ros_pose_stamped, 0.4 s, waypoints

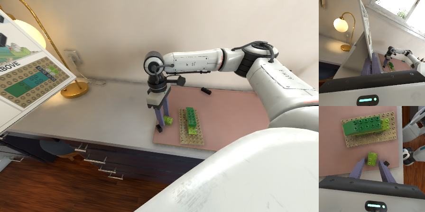R 403 -222 35, -14 -10 -99, -60 80 0, 54. L 317 329 385, 66 -72 -22, -56 -66 50, 3. Base. Camera 140 -41 437, 61 -36 -71, -50 -86 0
right_pose: {position: {x: 0.4028, y: -0.2217, z: 0.0354}, orientation: {x: 0.315, y: -0.945, z: 0.027, w: 0.082}}
right_gripper: {position: 0.0537}
left_pose: {position: {x: 0.3166, y: 0.3289, z: 0.3850}, orientation: {x: 0.774, y: -0.114, z: 0.482, w: 0.395}}
left_gripper: {position: 0.0027}
base: {forward: 0.0000, left: 0.0000, turn_left: 0.000}

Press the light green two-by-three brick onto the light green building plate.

right_pose: {position: {x: 0.4025, y: -0.2219, z: 0.0316}, orientation: {x: 0.315, y: -0.945, z: 0.027, w: 0.082}}
right_gripper: {position: 0.0000}
left_pose: {position: {x: 0.3167, y: 0.3290, z: 0.3861}, orientation: {x: 0.770, y: -0.113, z: 0.486, w: 0.398}}
left_gripper: {position: 0.0002}
